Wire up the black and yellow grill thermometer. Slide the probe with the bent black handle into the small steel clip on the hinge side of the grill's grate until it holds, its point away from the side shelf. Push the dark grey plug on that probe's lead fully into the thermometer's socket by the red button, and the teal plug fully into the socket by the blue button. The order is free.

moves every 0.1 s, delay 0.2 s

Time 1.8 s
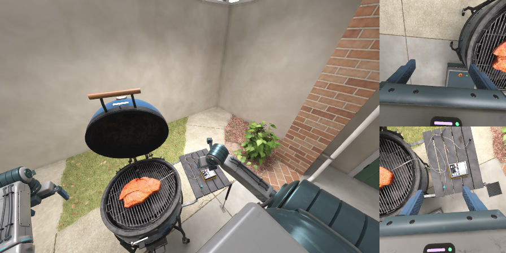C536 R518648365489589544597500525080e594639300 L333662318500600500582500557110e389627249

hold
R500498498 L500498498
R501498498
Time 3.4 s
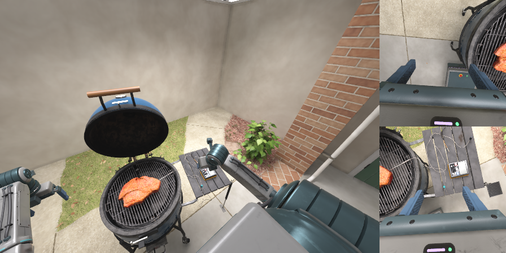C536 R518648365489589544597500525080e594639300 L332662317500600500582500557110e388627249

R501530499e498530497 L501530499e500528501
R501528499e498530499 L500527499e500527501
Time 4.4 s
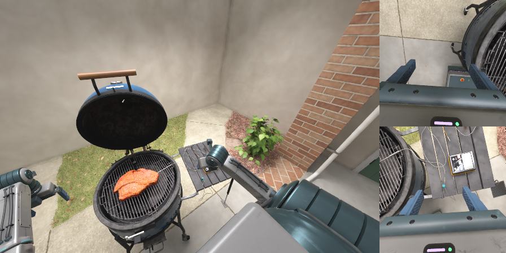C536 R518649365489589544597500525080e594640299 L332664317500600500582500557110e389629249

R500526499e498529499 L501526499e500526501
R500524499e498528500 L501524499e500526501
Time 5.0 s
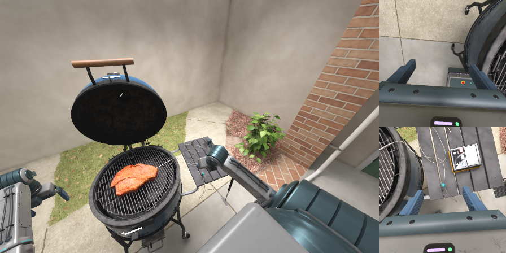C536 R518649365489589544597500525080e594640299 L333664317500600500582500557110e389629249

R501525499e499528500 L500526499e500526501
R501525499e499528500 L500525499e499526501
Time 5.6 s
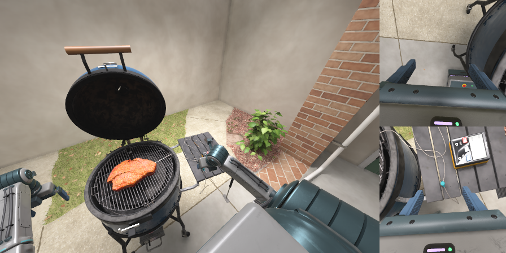C536 R518649365489589544597500525080e594640300 L332663317500600500582500557110e389628249

hold
hold
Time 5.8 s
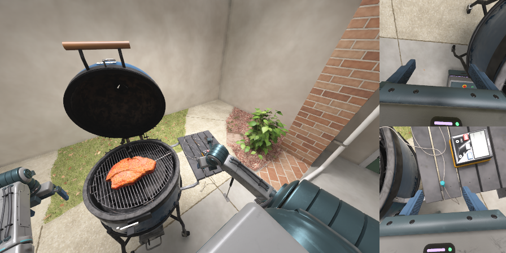C536 R518648365489589544597500525080e594639300 L332662317500600500582500557110e388627249

R500504501503500501460
R499509504506500502460
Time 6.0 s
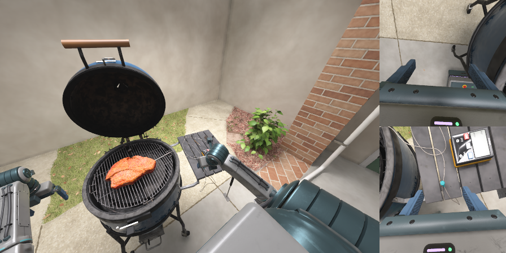C536 R518647365489589544597500525080e594639300 L332662317500600500582500557110e388627249

R498514506510500503460
R498516508511500504460
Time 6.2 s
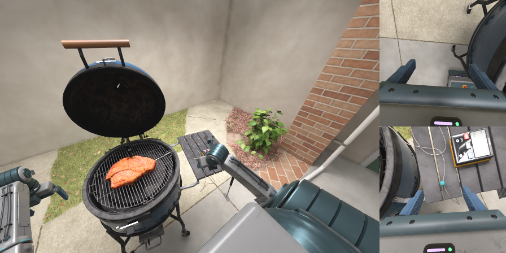C536 R518648365488589545597500525080e594639299 L332662317500600500582500557110e388627249

R498517509510500504473
R498517509508500503500
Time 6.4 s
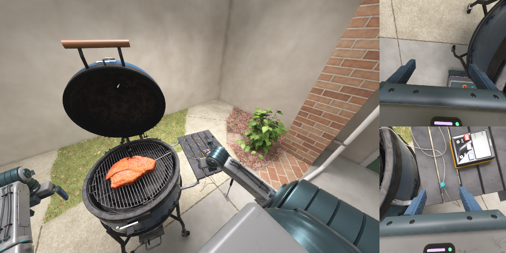C536 R517651366487586549597500525046e595640294 L332662317500600500582500557110e388627249

R497516509
R497514508
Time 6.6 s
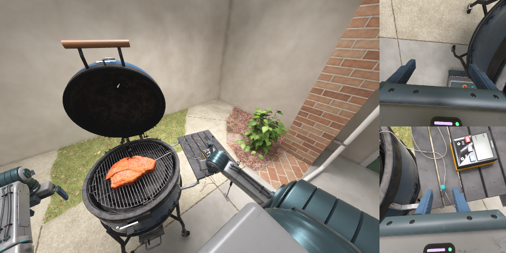C536 R517653367485583553597501525040e595641293 L332662317500600500582500557110e388627249

R498509506
hold
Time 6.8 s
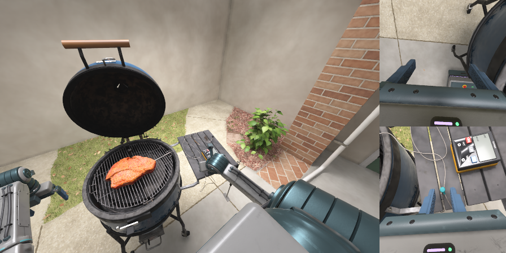C536 R516656369484581556597501525030e594643289 L332662317500600500582500557110e388627249

hold
R500499499501500501470 L501499499
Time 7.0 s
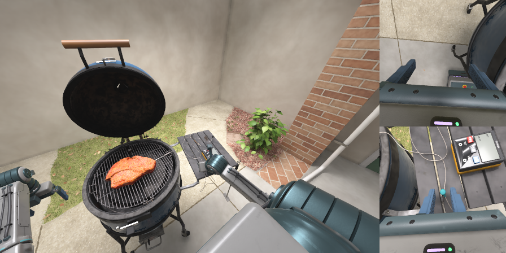C536 R516658370484581556597501525030e593643288 L332662317500600500582500557110e388627249

hold
hold
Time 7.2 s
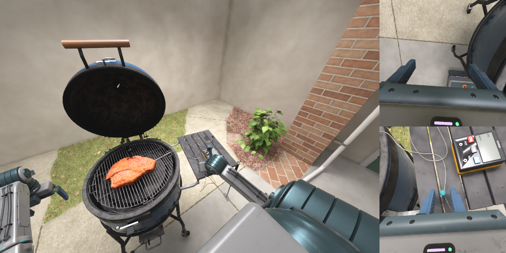C536 R516658371484581557597501525030e593643288 L332662317500600500582500557110e388627249

hold
hold
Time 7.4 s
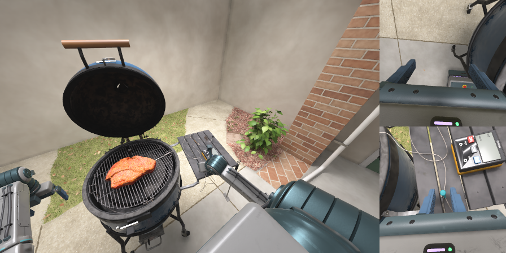C536 R516658371484580557597502525024e594643288 L332662317500600500582500557110e388627249

hold
R501499499
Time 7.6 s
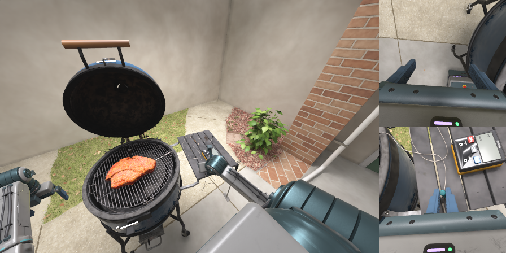C536 R516658371484580557597502525010e594643288 L333662317500600500582500557110e388627249

hold
hold
R500489499
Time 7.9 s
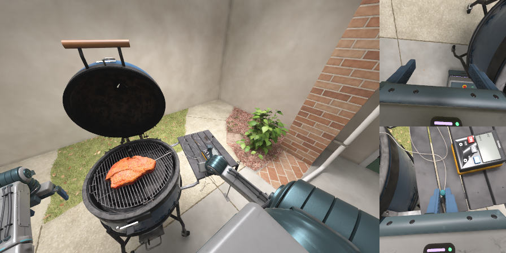C536 R516658371483580557597502525010e594643288 L333662317500600500582500557110e388627249

R501478501
R504466508498502499500
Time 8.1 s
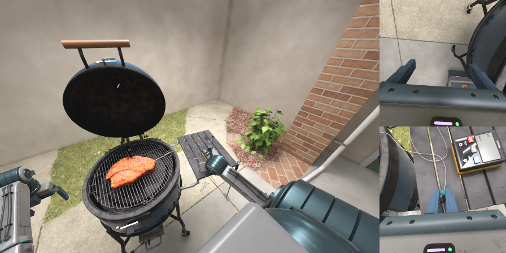C536 R516658371483580557597502525010e594643288 L333662317500600500582500557110e388627249

R508462517496504498500
R515469532492508497500
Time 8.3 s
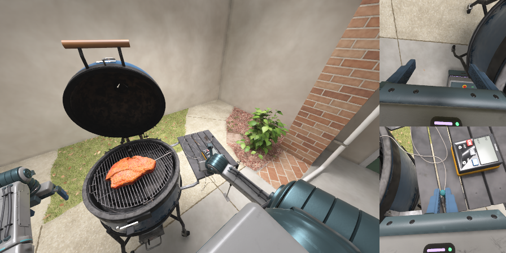C536 R516655371484580557597502525010e594642290 L333662318500600500582500557110e388627249

R520481543490511497500
R521493544490512497500
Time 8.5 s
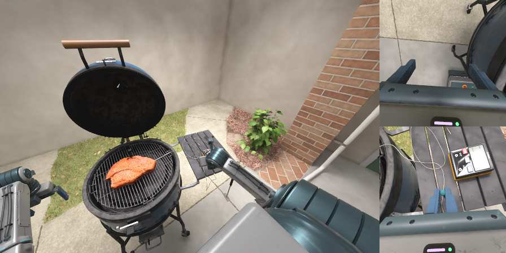C536 R518647375487583555598501522010e596637301 L332662318500600500582500557110e388627249

R518500538491510498500
R512507525494507498500
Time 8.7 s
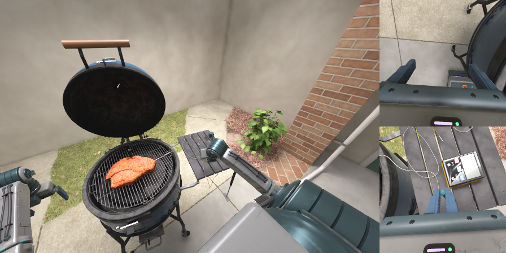C536 R520646381491585551599501516010e596635306 L333662317500600500582500557110e388627249

R508510514
R504509505
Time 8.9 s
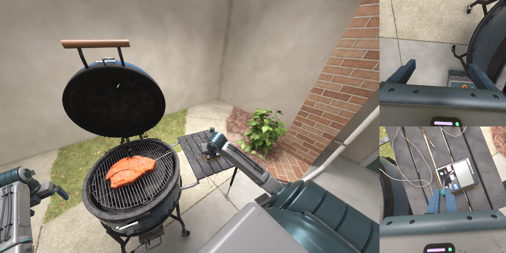C536 R524647388495588546600500510010e594632313 L333662317500600500582500557110e388627249

R502505501
hold
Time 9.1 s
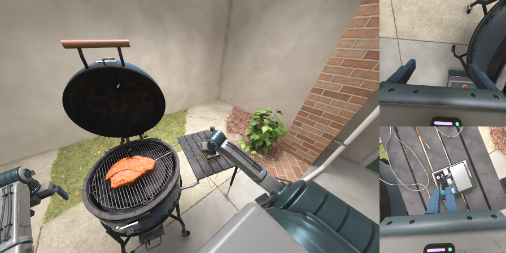C536 R525649390496589546600500509010e593633313 L333662317500600500582500557110e389627249

hold
hold
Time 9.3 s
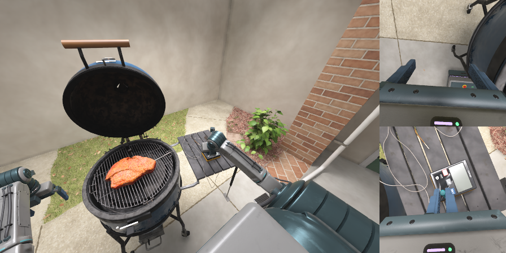C536 R525650390496589546600500509010e593633313 L333662317500600500582500557110e388627249

R500499499499500500500
R499501499495500500500
R499502500492500500500
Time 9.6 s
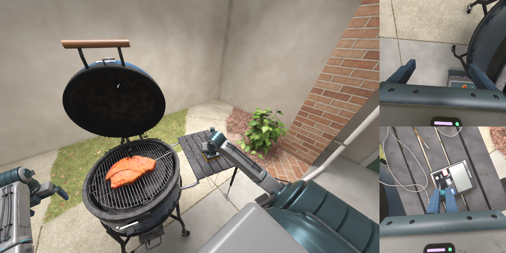C536 R525650390497589546600499509010e593633313 L333662317500600500582500557110e388627249

R499504500492500500500
R500506500
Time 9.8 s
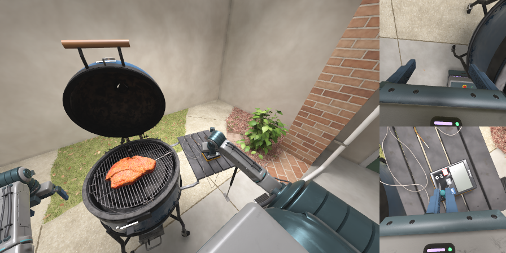C536 R525650390497590543600500509010e593633313 L332662317500600500582500557110e388627249

R500506499
R500506499
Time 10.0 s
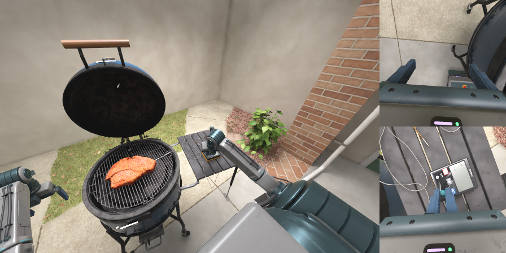C536 R525651390497592539600500509010e591633314 L333662317500600500582500557110e388627249

R500506499
R500508499
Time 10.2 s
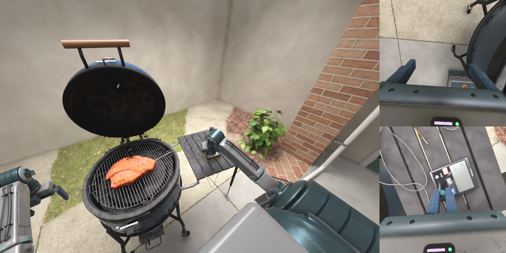C536 R525652390497592538600500509010e591633315 L333662317500600500582500557110e389627249

R500508499
R500509499
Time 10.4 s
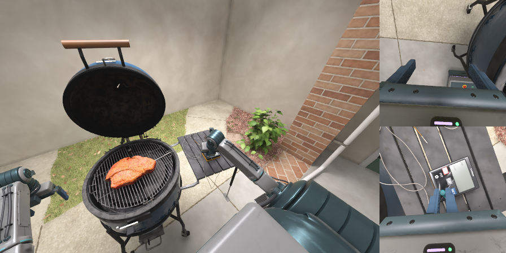C536 R524653390497592538600500509010e591634314 L333662318500600500582500557110e388627249

hold
R500498500
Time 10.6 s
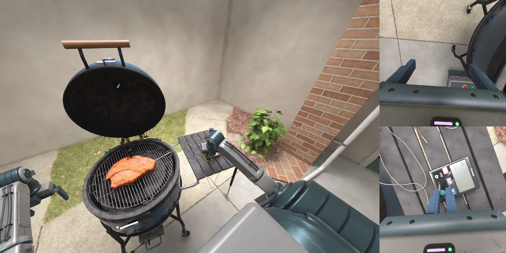C536 R525654391497592539600500509010e590634314 L333662318500600500582500557110e388627250

hold
R500496500
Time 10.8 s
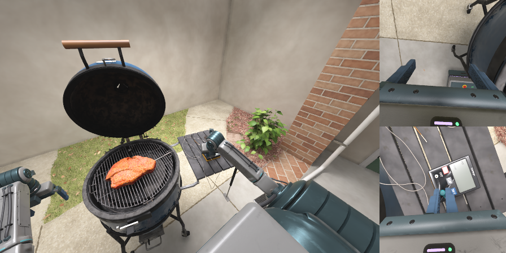C536 R524654391497592539600500509010e590635314 L332662318500600500582500557110e388627250

hold
hold
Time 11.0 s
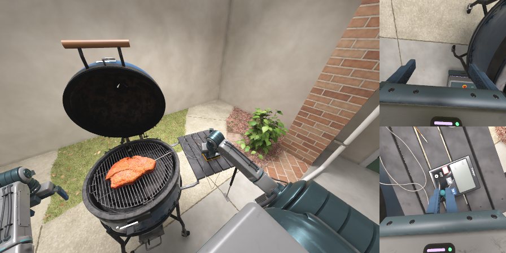C536 R524654390496592538600500509010e590634313 L333662317500600500582500557110e388627249

hold
hold
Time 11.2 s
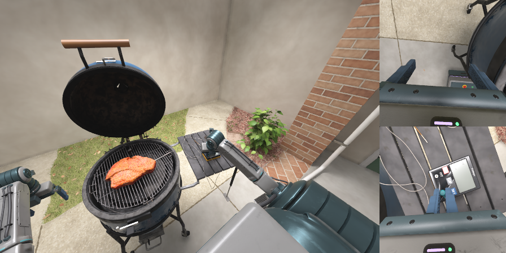C536 R525654390496592538600500509010e591634314 L333662317500600500582500557110e389627249

R501498499500500500514
hold
hold
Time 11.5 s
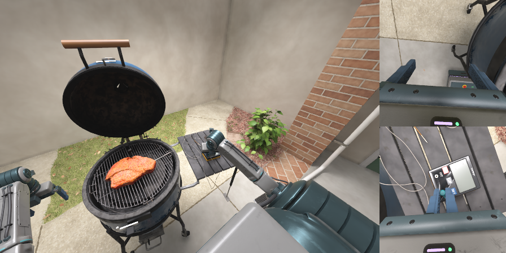C536 R524654390496592538600500509010e591634314 L333662317500600500582500557110e388627249

R500497499
R500488499
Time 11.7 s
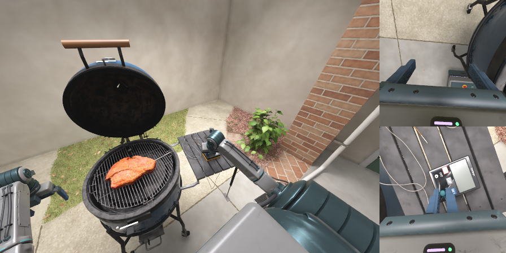C536 R525653390496592538600500509024e591634314 L333662317500600500582500557110e389627249

R501478501500501500510
R506472514501502500500
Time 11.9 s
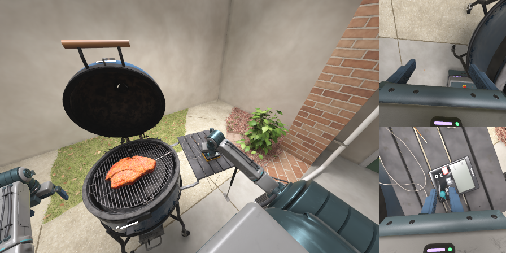C536 R525653390496592538600500509024e591634314 L333662317500600500582500557110e388627249

R511473529502503500500
R517483546503505500500
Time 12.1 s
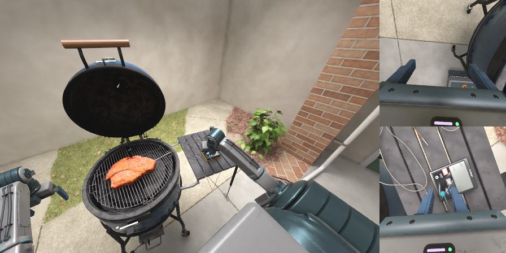C536 R525649391497592538600500508034e591632317 L333662317500600500582500557110e389627249

R521492557503506500500
R524500564503506500500
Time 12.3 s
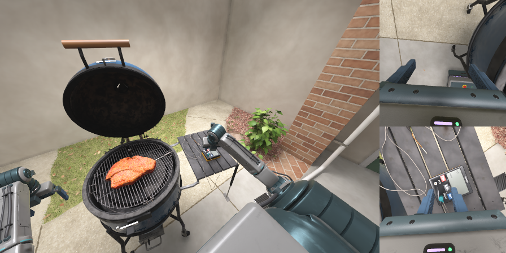C536 R527646396497592539600500507034e592630319 L333662317500600500582500557110e389627249

R525502566504506500500
R524503564504506500500
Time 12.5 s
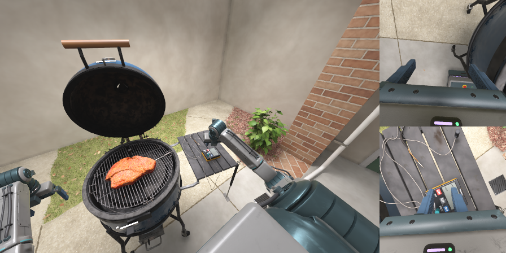C536 R530645405499591540600500503034e591627323 L333662317500600500582500557110e388627249

R522502559504506500500
R518502548504505500500
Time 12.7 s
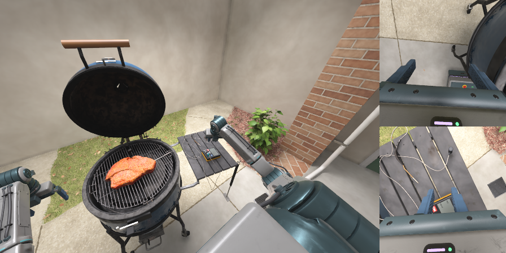C536 R534646416500591542600500500034e589626326 L333662317500600500582500557110e388627249

R514501536503504499500
R508500521
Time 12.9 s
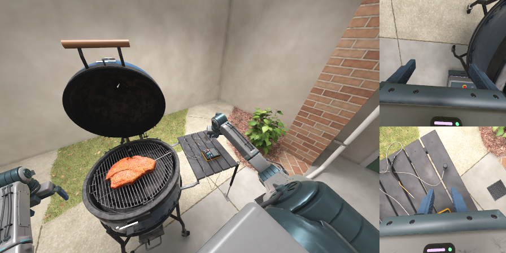C536 R537646426501590543600500496034e586625330 L333662317500600500582500557110e388627249

R504499510
hold
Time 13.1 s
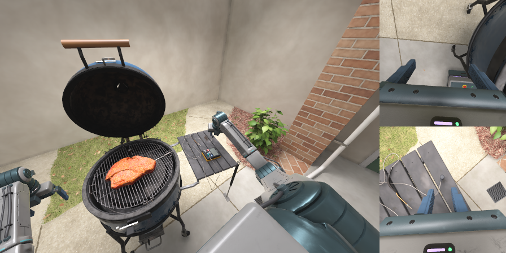C536 R540647432503590544600500494034e582624333 L333662317500600500582500557110e389627249

hold
hold
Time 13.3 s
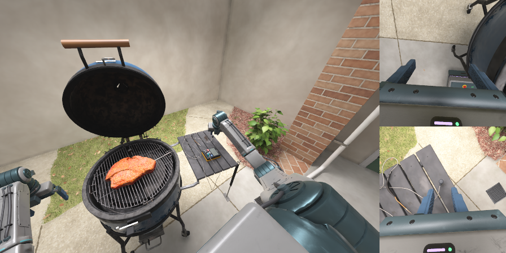C536 R540647433503589545600500494034e582624333 L333662317500600500582500557110e389627249

R499504502503500501496
R499510506506500501500
R498516509509500502500
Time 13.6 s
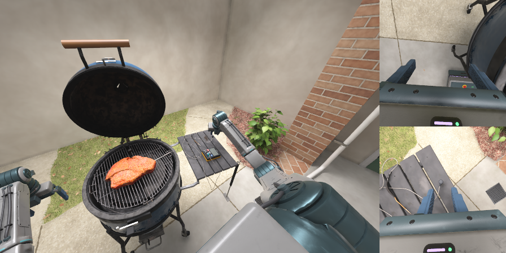C536 R540647433503589545600500494034e582624333 L333662317500600500582500557110e388627249

R498519511510500502500
R498518511509500501500
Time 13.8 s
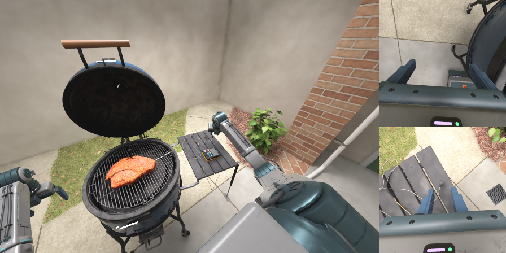C536 R540648434503588547600500494034e582624333 L333662317500600500582500557110e389627249

R499516510506500501500
R500513509504500500500
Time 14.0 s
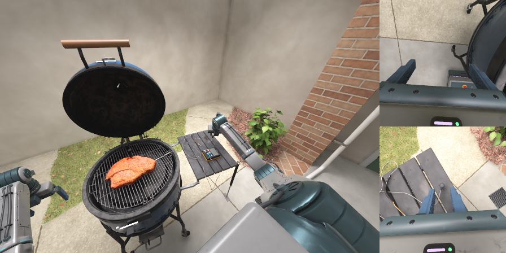C536 R540651436502586552600502494030e582626331 L333662317500600500582500557110e388627249

R500511508
R500507505
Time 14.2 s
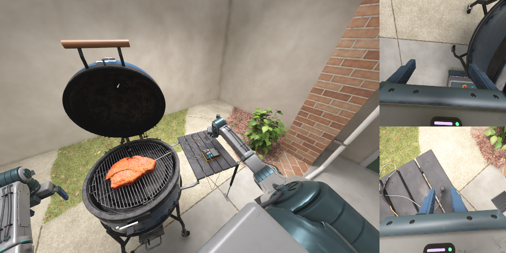C536 R540655438501583555600503494030e581628330 L333662317500600500582500557110e388627249

hold
R500500500
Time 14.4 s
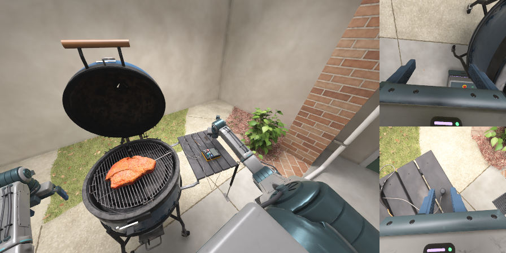C536 R540657439501583556600503494030e580628330 L333662317500600500582500557110e388627249

R500499499500500500470
hold
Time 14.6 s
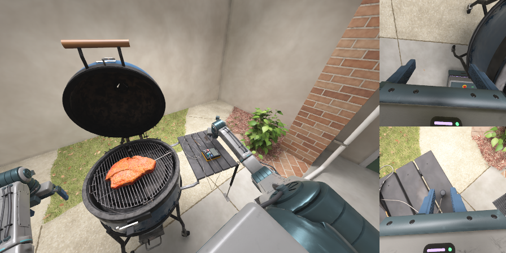C536 R540658440501583556600503494030e579628330 L333662317500600500582500557110e389627249

hold
hold
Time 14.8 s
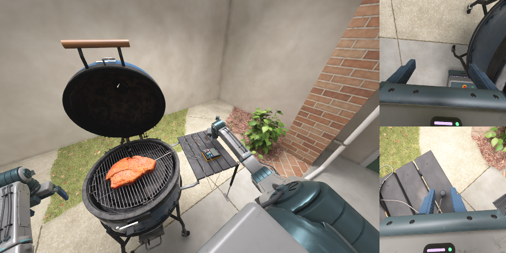C536 R540658440501583556600503494030e579629330 L333662317500600500582500557110e388627249

hold
hold
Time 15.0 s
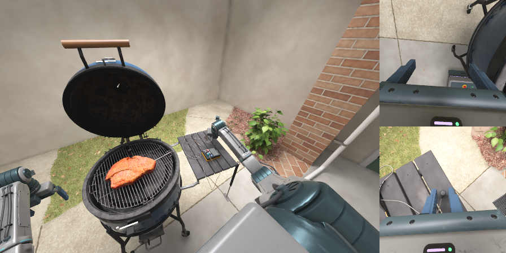C536 R540658440501583556600503494011e579629330 L333662317500600500582500557110e389627249

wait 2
R500487499
R499476497
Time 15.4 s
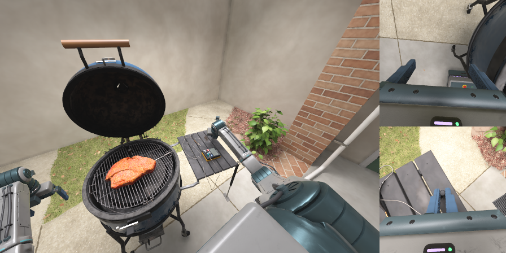C536 R540658440501583556600503494010e579629330 L333662317500600500582500557110e388627249

R496464488500504500500
R491461477499508501500
